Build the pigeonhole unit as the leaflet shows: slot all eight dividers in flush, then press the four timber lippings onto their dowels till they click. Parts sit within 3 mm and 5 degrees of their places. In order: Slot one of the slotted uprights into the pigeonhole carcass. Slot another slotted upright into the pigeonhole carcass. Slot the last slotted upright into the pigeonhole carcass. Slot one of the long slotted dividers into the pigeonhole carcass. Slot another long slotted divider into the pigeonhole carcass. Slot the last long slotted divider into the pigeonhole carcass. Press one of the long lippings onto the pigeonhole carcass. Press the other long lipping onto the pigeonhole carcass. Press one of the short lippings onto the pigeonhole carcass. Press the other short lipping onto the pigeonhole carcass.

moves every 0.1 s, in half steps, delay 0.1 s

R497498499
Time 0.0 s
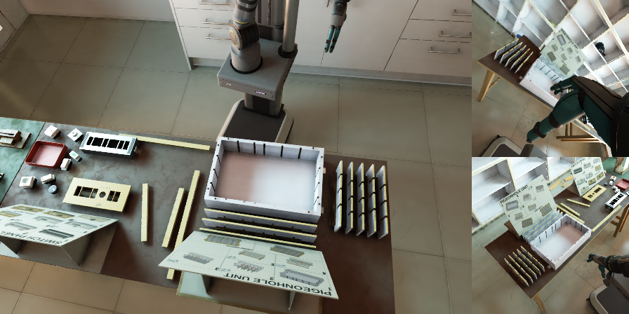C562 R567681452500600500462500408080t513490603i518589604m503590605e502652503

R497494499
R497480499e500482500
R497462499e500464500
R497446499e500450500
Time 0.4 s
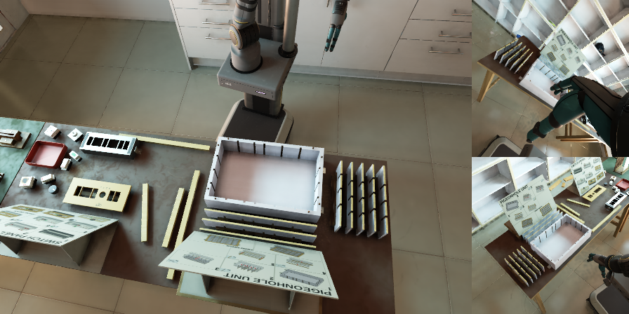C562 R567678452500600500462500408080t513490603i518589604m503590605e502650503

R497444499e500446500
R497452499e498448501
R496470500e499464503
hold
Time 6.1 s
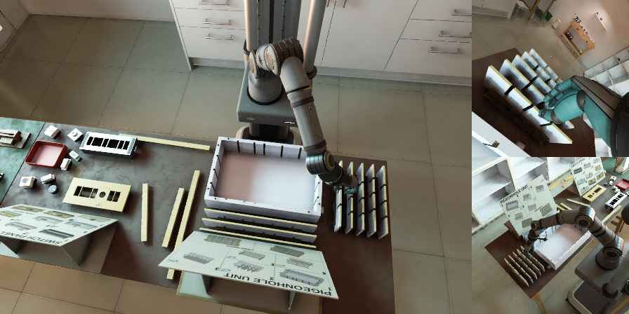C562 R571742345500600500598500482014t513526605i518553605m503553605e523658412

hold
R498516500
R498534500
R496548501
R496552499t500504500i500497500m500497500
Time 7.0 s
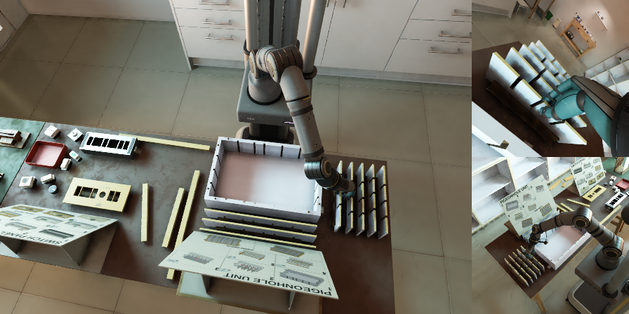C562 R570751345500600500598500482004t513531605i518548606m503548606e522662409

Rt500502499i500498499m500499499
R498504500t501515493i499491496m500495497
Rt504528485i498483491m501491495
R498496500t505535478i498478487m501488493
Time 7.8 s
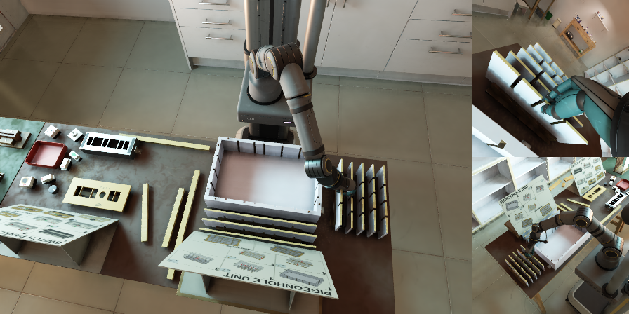C562 R570744344500600500598500482000t513534604i518546605m504546605e522659411

R490380504502520500500
R483396509502542498500
R476428512502564498500
R468458515502578498500
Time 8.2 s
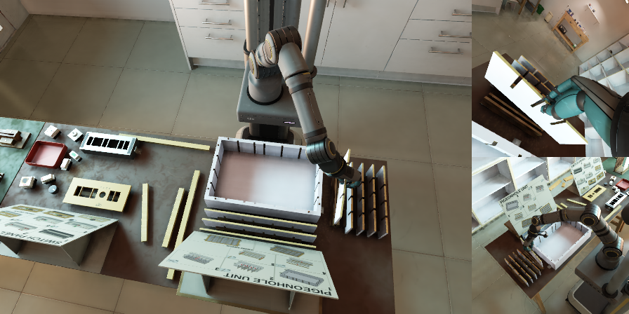C562 R568727346500600500593500463000t513534604i518546605m504546605e521651421

R466480516502584498500
R464492516500588498500
R464496518500590498500
R464498518500590498500
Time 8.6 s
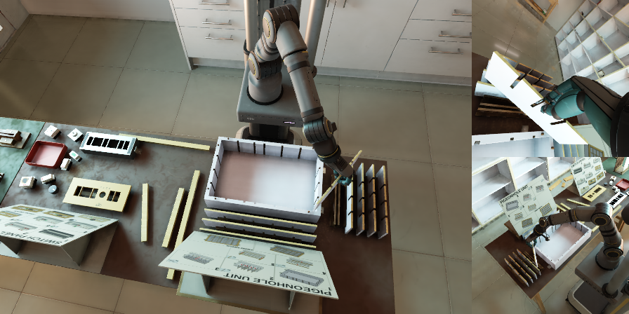C562 R563725348501600501569500427000t513534604i518546605m504546605e520646431

R466498518500588498500
R468498515498586498500
R468498515498586498500e529496540
R466498514498588500500
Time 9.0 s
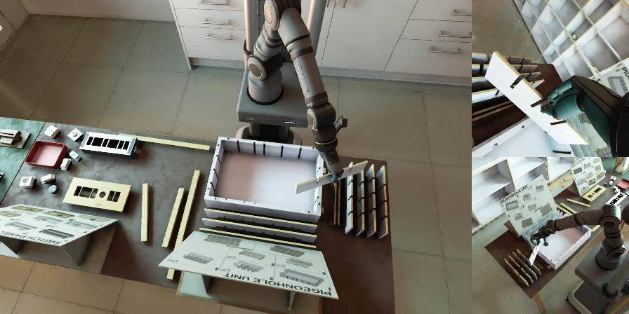C562 R557725351503600500518499402000t513534604i518546605m504546605e523643442

R466496514498590500500
R463496512496590501500
R463496512496590503500
R464496514496590503500
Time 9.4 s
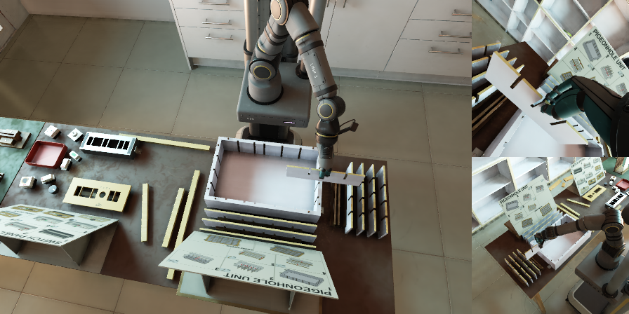C562 R552725354503600498468499405000t513534604i518546605m504546605e529643445

R464496516496592503500
R464498516496590503500
R464498518498590502500
R464498516498590502500
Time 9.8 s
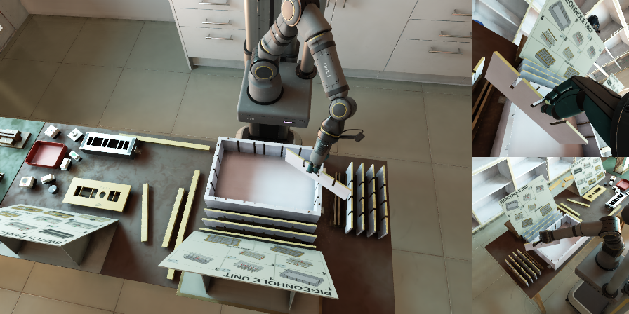C562 R546725356501600495425497434000t513534604i518546605m504546605e537646445

R466498518500590502500
R466500516500590502500
R466502518500590500500
R466506516498588502500
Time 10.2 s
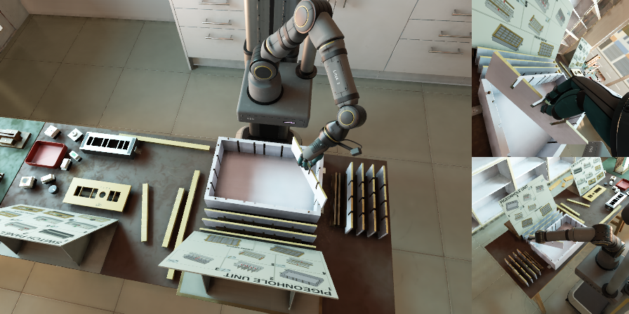C562 R540725359498600495402497481000t513534604i518546605m504546605e546652440

R472516513498572502500
R479528509500554502500
R487526506500530500500
hold
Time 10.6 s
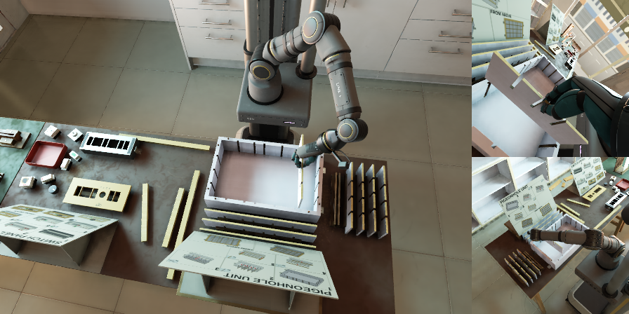C562 R537728361495600495401496516000t513534604i518546605m504546605e551658435

R494504501500504500500
hold
hold
hold
hold
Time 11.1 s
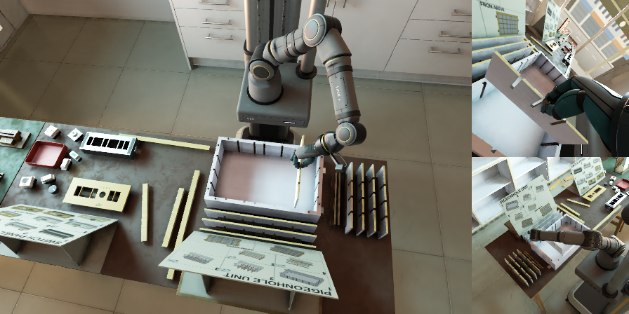C562 R536729361495600495402496518000t513534604i518546605m504546605e551658434

hold
R500500500500500498500
R500500500499500496500
R500502502497498496500t506533479m500489494
R498506502497498496500
R498508502
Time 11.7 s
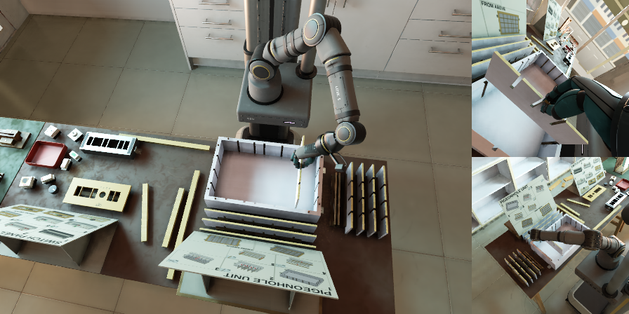C562 R537729361496600495402497518000t513534604i518546605m504547605e551658435

R498510500500500498500
R498512498
R498514498
R498512500502500500500
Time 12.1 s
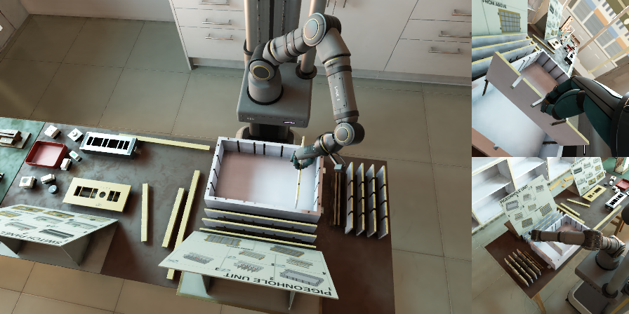C562 R537732361497600494402498518000t514535604i518547605m505547605e551658434

R498510500504500499500t505532481i498477487m499488494
R498510498506500499500
R498510498506500499500
R497512496506500497500t506532480m503490495
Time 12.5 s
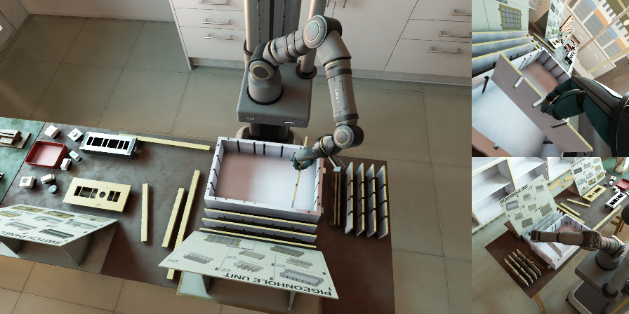C562 R537734362497600497402498517000t514534604i517547605m501545604e551659433

R497510496
R495508495504500499500
R497504496502500500500
Rt504532480i499476486
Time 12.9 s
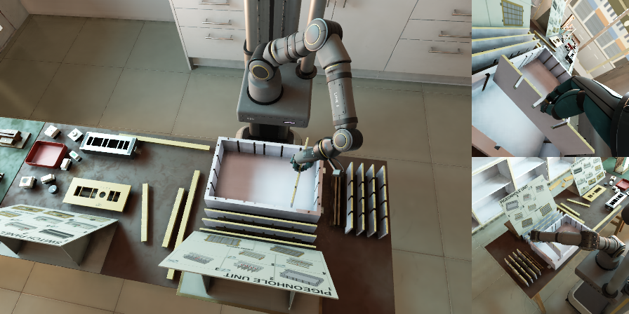C562 R537735361498600500402498517000t514534604i517547605m502545604e552660431

hold
hold
R498492500498500500500
R498484502496500501500
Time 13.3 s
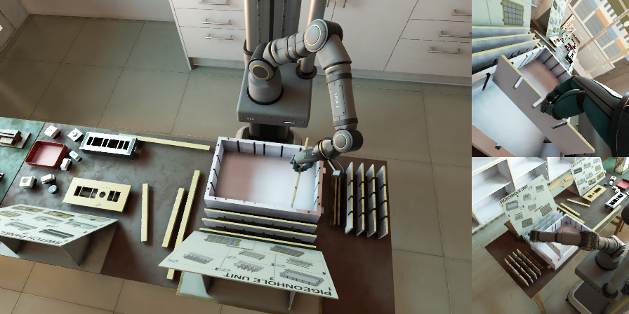C562 R537735361498600499402498518000t514534604i517547605m502545604e552660431

R496476503494500501500
R497472505494500501500
R496472503494500501500
R498474502494500501500e501492516
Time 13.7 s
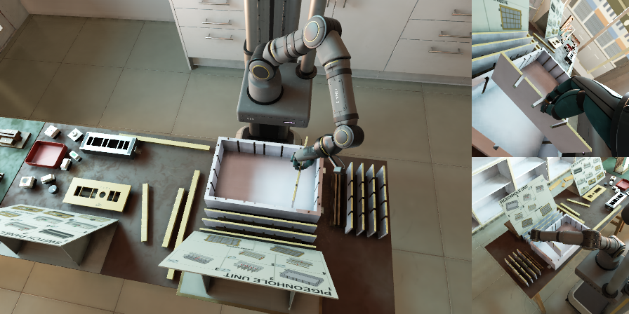C562 R537731361498600496402498518000t514534604i518547605m502546605e550658434

hold
R498490500t503532481
hold
hold
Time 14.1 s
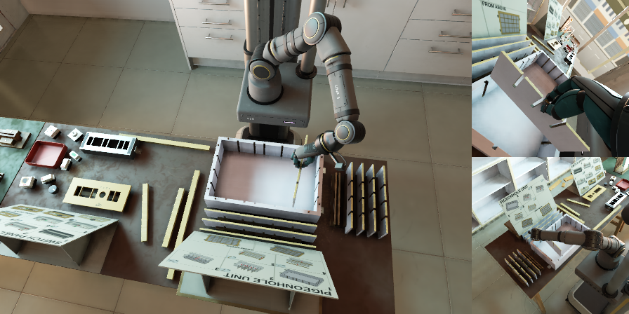C562 R537729362497600494402498517000t513534604i518547605m502546605e551657435

hold
R498498500500498500500
R498498500500496502500
R498500500499494504500
R500500500499492504500
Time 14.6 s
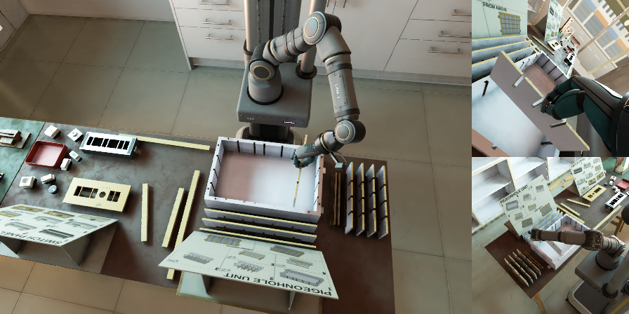C562 R537729362497600494401498516000t513534604i518547605m502546605e551657436

R500500500499490506500
R500500500499490506500
R498500500499490506500
R498500498499492504500
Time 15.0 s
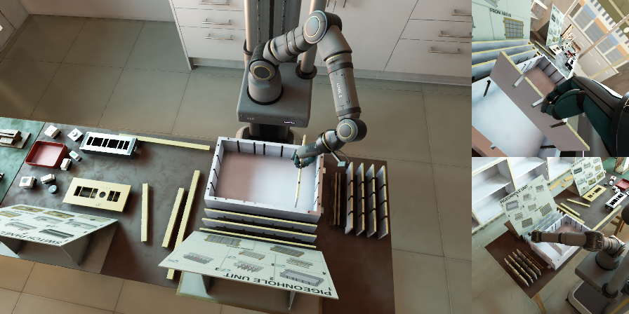C562 R537729362493600493401494511000t513534604i518547605m502546605e551657437

hold
hold
R498498500
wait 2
R498502500t502532481m502489494
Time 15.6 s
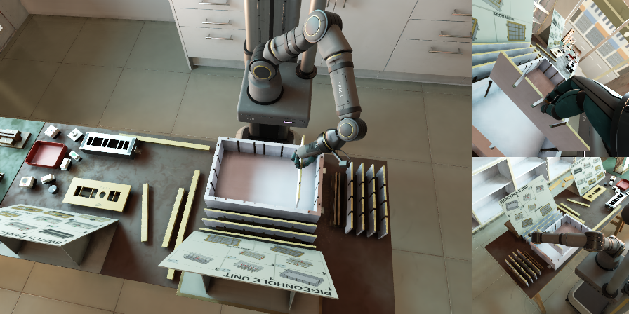C562 R537729362492599493401493508000t513534604i518547605m502546605e552657438

R496506499
R496510499502500498500
R496512499
R498512500
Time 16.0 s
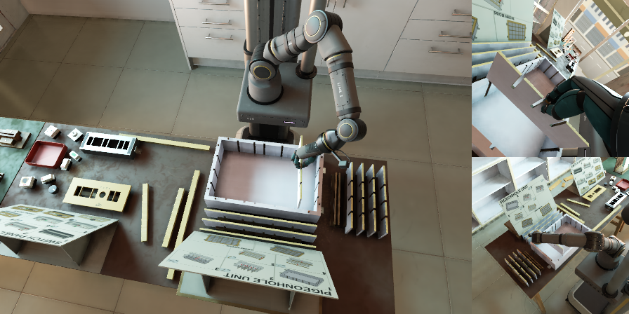C562 R537730361493599493401493508000t512534604i518546605m503546605e552657437

R498512500
R498512502
R498496502
hold
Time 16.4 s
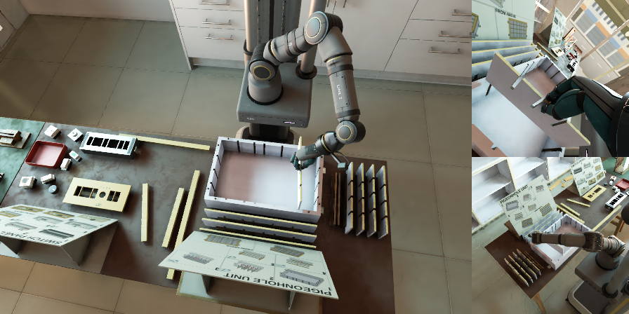C562 R537732361493600493401494508000t513534604i518546605m503546605e552658437

hold
hold
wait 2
R498492502
R498486502500502500500
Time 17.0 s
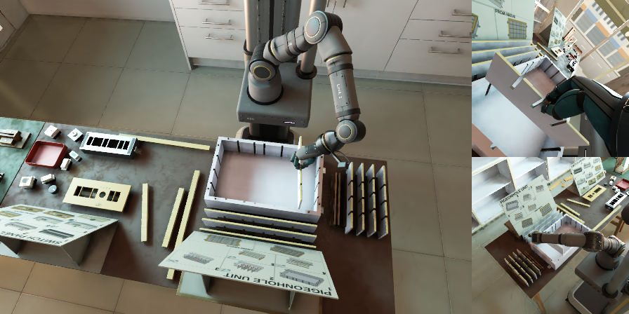C562 R537731361493600493401494508000t512534604i518546605m503546605e552657437

R496486503
hold
hold
R498498500
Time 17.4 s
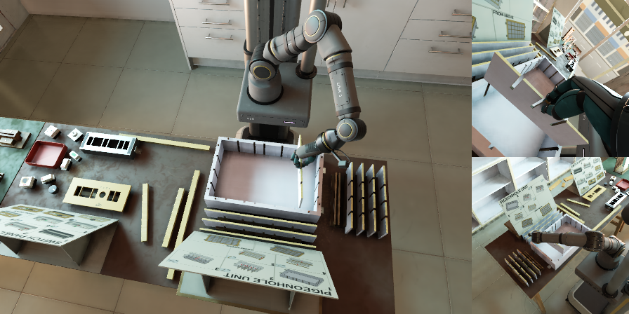C562 R537729362493600493401494509000t512534604i518546605m503547605e551657437

hold
hold
R498500498500502500500
R498500498500506500500
R498500498500510500500
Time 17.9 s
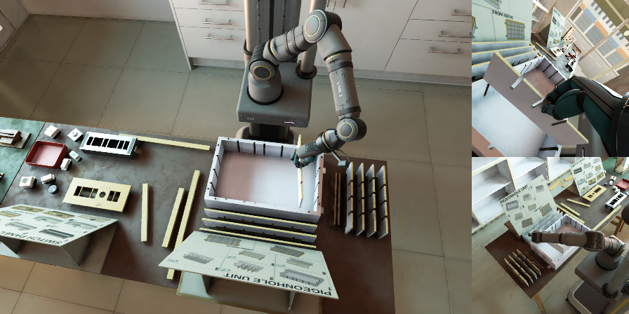C562 R537729362493600493401493509000t512534604i518546605m503547605e551657437

R500500498502512500500
R497500496502512502500
R497500496502512502500
R498498498502508500500
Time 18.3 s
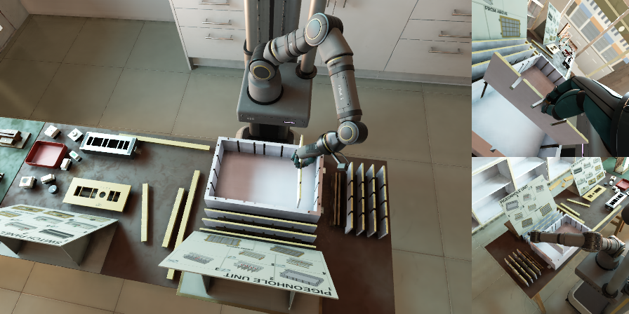C562 R537729361492600495402493516000t512534604i518546605m503547605e552659435

hold
hold
Rt504531482m501487493
hold
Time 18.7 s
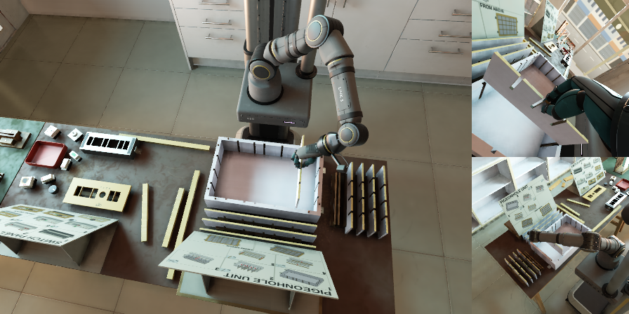C562 R537729361492600496402493518000t512534604i518546605m502547605e553659434

hold
hold
hold
R496500499
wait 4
R498500500498498500500
hold
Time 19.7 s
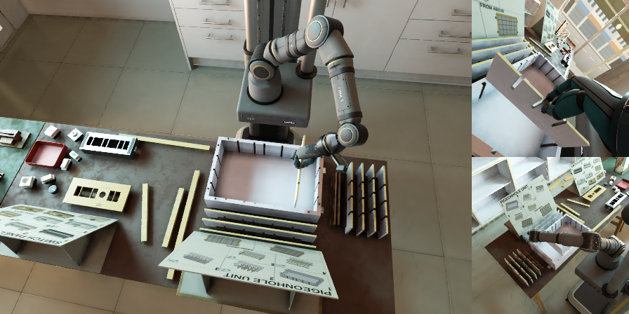C562 R537729361492600496402493518000t512534604i518546605m501546605e553659434

R498500500498496500500
R498502498498496500500m504487492
R498504498498496500500
R498508500
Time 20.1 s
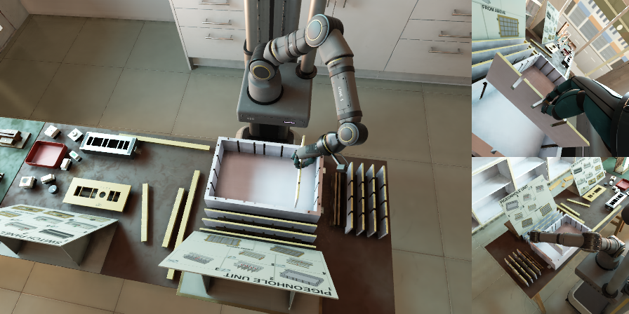C562 R537729361492599494402493517000t512534604i518546605m500546605e553659435

R498510500
R498512500
R498512500
R496510501
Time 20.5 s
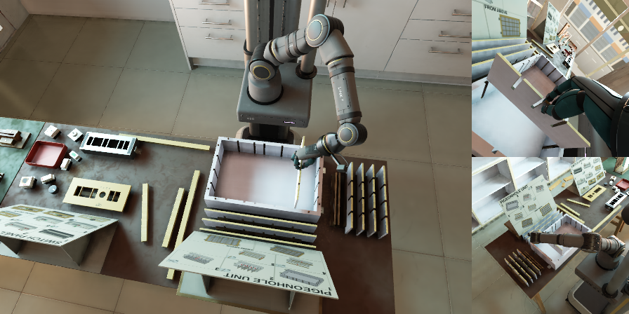C562 R537731361491599494402493516000t512534604i517546605m500546604e553659435

R496510499502500500500
R498508498504500499500
R498508498506500499500
R498508498508500497500
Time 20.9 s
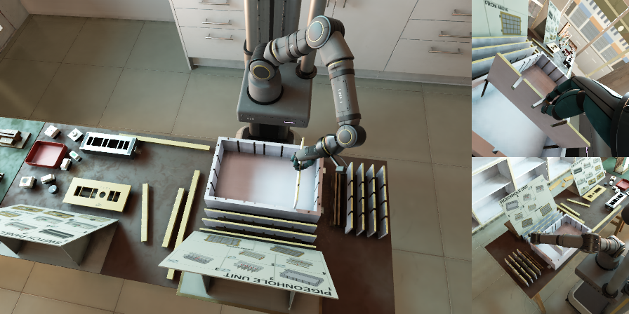C562 R537733361492600495402492516000t512534604i517546605m501546604e554660434

R497510496
R497510494506500499500
R497508496
hold
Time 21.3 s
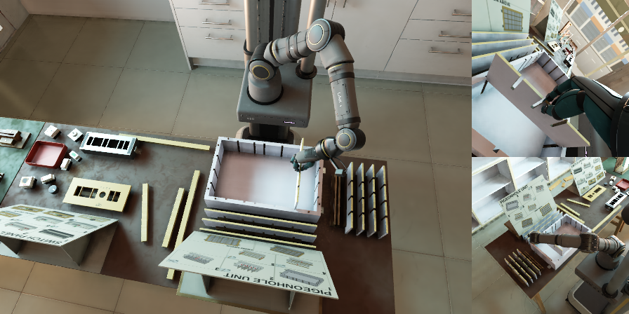C562 R536735361492600499401493515000t512534604i517546605m501546604e554662432

hold
hold
R496512499500500498500
R496528499
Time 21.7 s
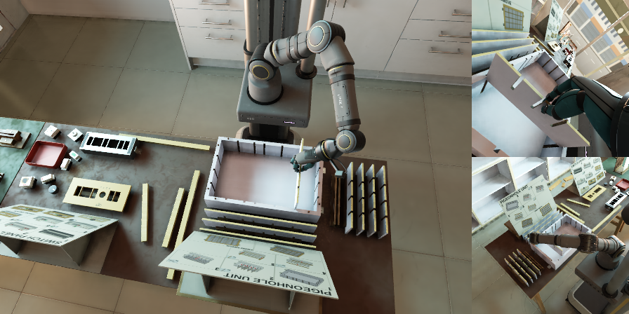C562 R537736361493600499401493515000t512534604i517546605m501546604e554662432

R496548499
R498558500
R498562500
R498562500t503532482i499476486m504486492
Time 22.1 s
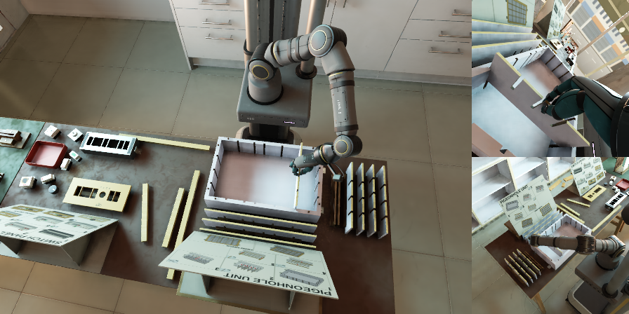C562 R536745361493600499401493515000t512534604i517546605m501546604e556665430

R496550501
R498538500
R498520500
hold
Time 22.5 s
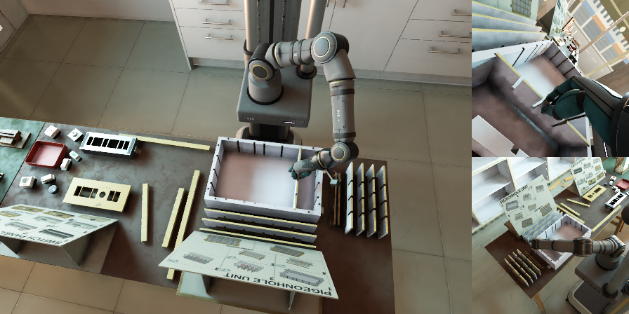C562 R536752361493600499401493515000t511533604i517546605m501546604e558669428

hold
R498504500t502525487i500482490m503489494
Rt500509497i500493498m501496499
Rt500499500i500501500m499500500
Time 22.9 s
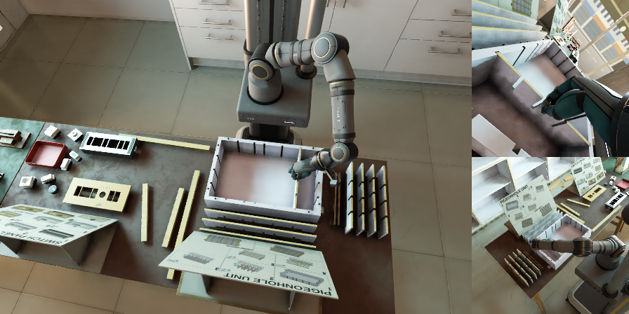C562 R536752361493600499401493515000t512533604i516546605m504546605e558669428

R498502498t500499500i500501500m497501500
R498500498t500499500i500502500m499502500
R498494498t500499500i500502500m499502500
R498472500t500494500i500505500m500505500
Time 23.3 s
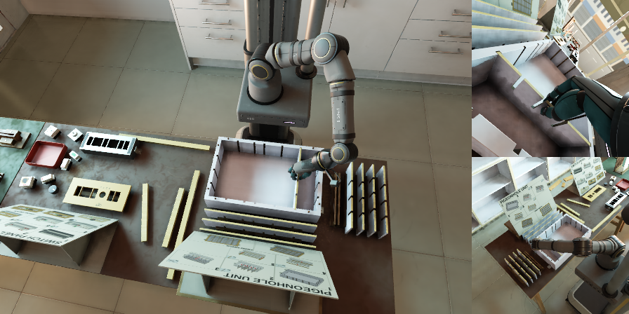C562 R536752361493600499401493515005t511531605i517549605m501548605e558669428

R500448500500496500500t501494500i501505500m501505500
R510424496500476498500t501496500i501503500m502503500
R521416491500450498500t501499500
R536436484499420496500
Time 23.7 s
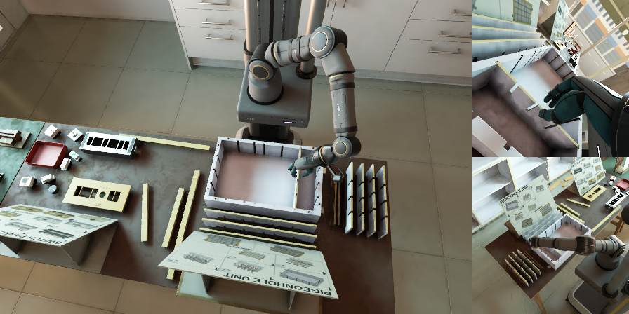C562 R538742360494600498400494504014t512526604i518553605m503553605e555662432

R546464481501400496500
R551486478503388495500
R553496477504382497500
R553500477504382497500
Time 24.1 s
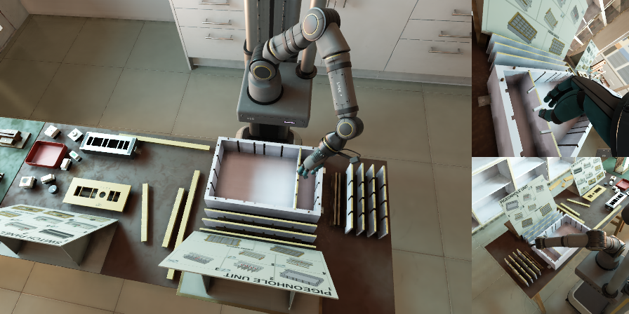C562 R545737357497600497412496453014t512526604i518553605m503553605e550655439

R555500477504382497500
R555500477504382497500
R553500477504382497500
R551500478502386498500
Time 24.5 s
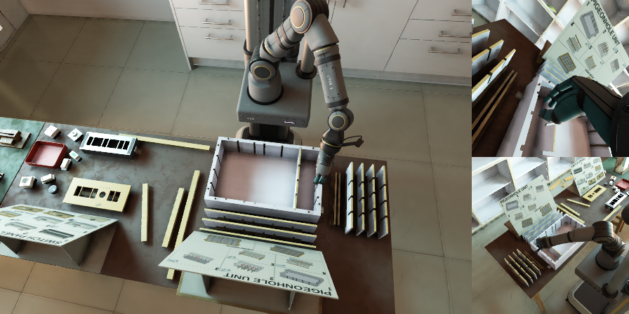C562 R556738353500600500470500405014t512526604i518553605m503553605e539648441

R547500478502394498500
R543498477500400498500e431494446
R541496477500404498500e427502439
R541496477500406498500e426510431
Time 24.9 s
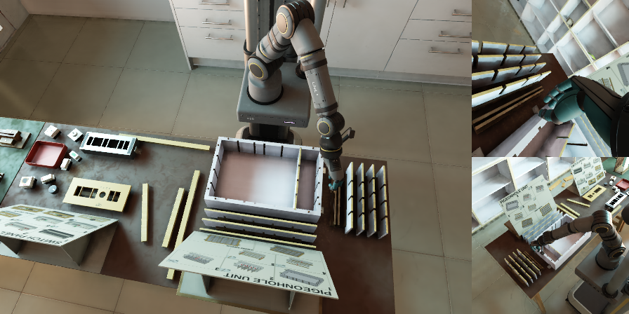C562 R563738350499600501522501403014t512526604i518553605m503553605e531646435

R545496477500402498500e420524420
R549496476501394496500e418540408
R552494473501388494500
R552496473501386494500
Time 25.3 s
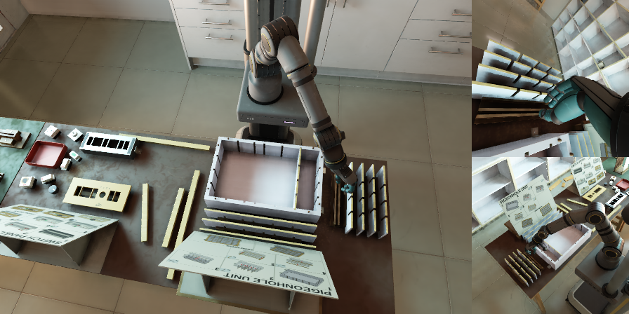C562 R572738346497600501578503437014t512526605i518553605m503553605e516652419

R543512477501404494500
R532530483501428494500
R517530491501458496500
hold
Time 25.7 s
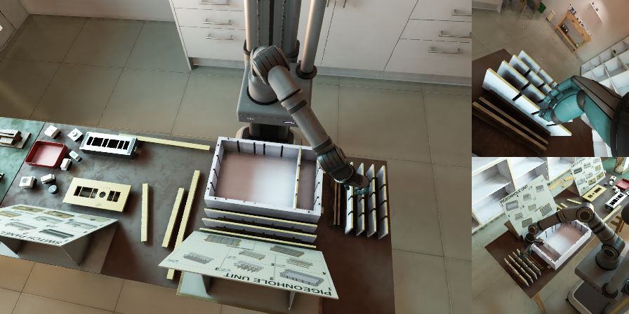C562 R578742343499600500598501479014t512526604i518553605m503553605e512663406

hold
R498500500500498498500
hold
hold
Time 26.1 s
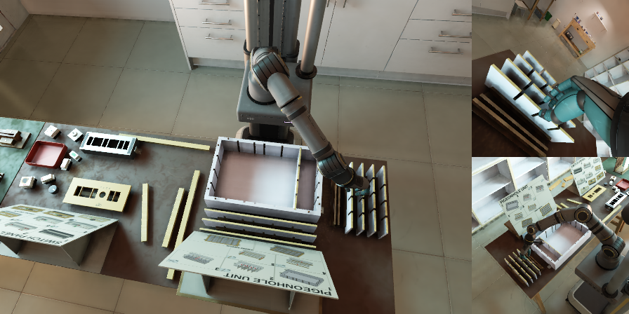C562 R579743343500600500598500482014t512526604i518553605m503553605e512665405

hold
R503514506
R504530512
R504544512
R501546508t500503500i500498500m500497500
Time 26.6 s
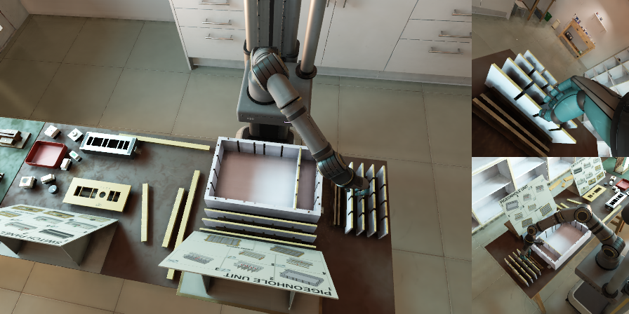C562 R579746344500600500598500482014t512526604i518553605m503553605e512666404

R500534502t500505500i500496500m500495500
Rt500505500i500496500
R498508500t500505500i500496500m500495500
Rt500505500i500496500m500495500
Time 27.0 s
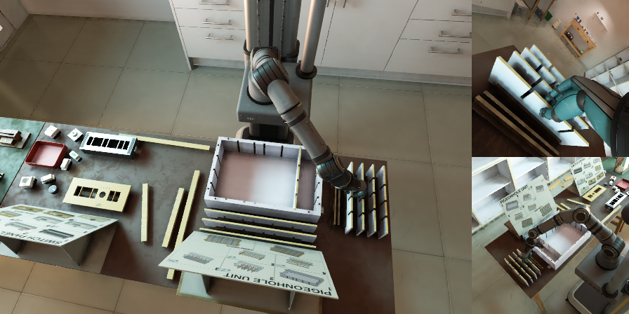C562 R580751345500600500598500482007t512530605i518550605m503549605e512668402

R498502500t500500499i500495500m501500500
R498502500t500500499
Rt502515494i499492496m501494497
R498496500t504529487i499485492m500489495
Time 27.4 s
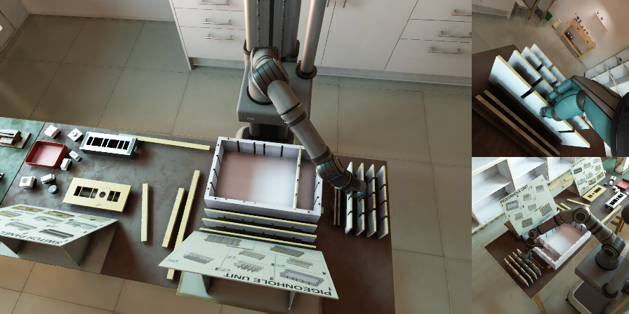C562 R580751345500600500598500482004t512530604i518546606m504547605e512668402

R498474500t505536479i498479487m500487493
R498446500t505534480
R498408500i497479488m502487493
R494384503
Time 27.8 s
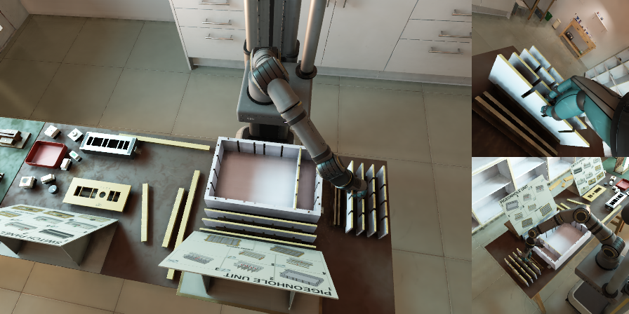C562 R580748345500600500598500482000t512533604i518545605m501546605e512666403

R477378506
R452390514
R416426521502500500500
R387460530
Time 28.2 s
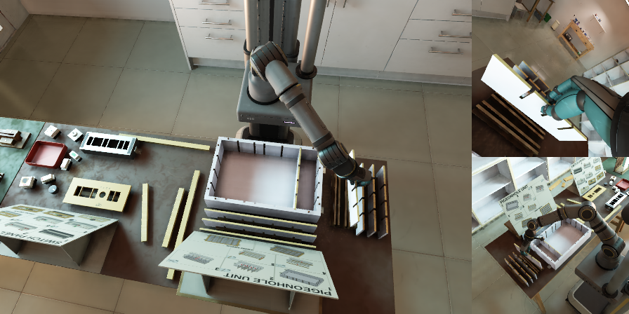C562 R575728346500600500598500482000t513533604i518545605m508546605e509656413

R370486535504500497500
R362496538
R360500538
R360502538504500499500t506534480m497486492
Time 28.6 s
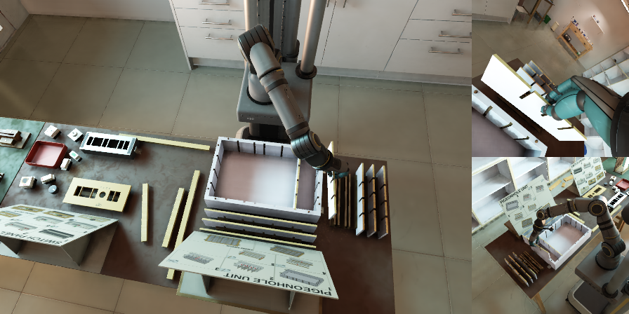C562 R554724351501600501598499482000t513533604i518545605m508546605e500650423

R360502538
R358500537504500497500
R358500537m502487493
R358500539
